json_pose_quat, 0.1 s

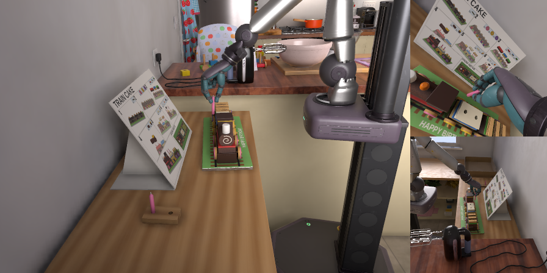R 468 104 174, 1 -1 -100, 96 29 1, 2, tips 15 37 125, 24 56 126, 6 52 126, -10 40 63, -21 39 57. Base. Camera 203 1124 494, 26 -88 -40, -96 -27 -4
{"arm": {"position": [0.468, 0.104, 0.174], "rotation": [0.008, 0.597, 0.802, 0.002], "gripper": 0.002, "thumb": [0.015, 0.037, 0.125], "index": [0.024, 0.056, 0.126], "middle": [0.006, 0.052, 0.126], "ring": [-0.010, 0.040, 0.063], "little": [-0.021, 0.039, 0.057]}, "base": [0.000, 0.000, 0.000]}

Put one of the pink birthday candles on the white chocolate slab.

{"arm": {"position": [0.442, 0.074, 0.161], "rotation": [0.002, 0.633, 0.774, -0.002], "gripper": 0.000, "thumb": [0.015, 0.042, 0.124], "index": [0.023, 0.053, 0.125], "middle": [0.006, 0.050, 0.125], "little": [-0.021, 0.039, 0.058]}}
